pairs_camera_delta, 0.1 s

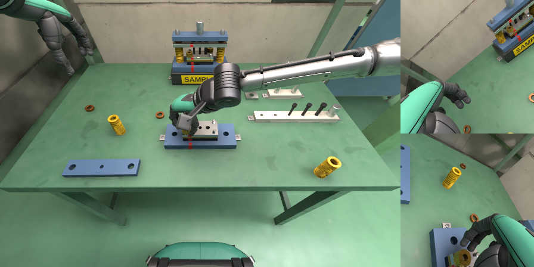R -44 -17 497, -1 59 81, -78 -51 36, 31, tips 15 24 124, 23 69 125, 6 70 125, -10 41 65, -22 39 59. L -286 -175 391, 0 63 78, 0 78 -63, 71, tips 15 -4 124, 24 -89 125, 6 -89 125, -10 -40 66, -21 -39 59. Base. Head 0 44. Camera 460, 0 -62 -79

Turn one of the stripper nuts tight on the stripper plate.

R: position x=+0 y=-1 z=+1 rotation rx=-0.6 ry=-9.7 rz=-12.0 grip=-1 thumb thumb_x=+0 thumb_y=+0 thumb_z=+0 index index_x=+0 index_y=-1 index_z=+0 middle middle_x=+0 middle_y=+0 middle_z=+0 ring ring_x=+0 ring_y=-1 ring_z=+1 little little_x=+0 little_y=+0 little_z=+0 | L: position x=+0 y=+0 z=+0 grip=-1 thumb thumb_x=+0 thumb_y=+0 thumb_z=+0 index index_x=+0 index_y=+0 index_z=+0 middle middle_x=+0 middle_y=+0 middle_z=+0 ring ring_x=+0 ring_y=+0 ring_z=+0 little little_x=+0 little_y=+0 little_z=-1 | base forward=+0 left=+0 turn_left=+0.0
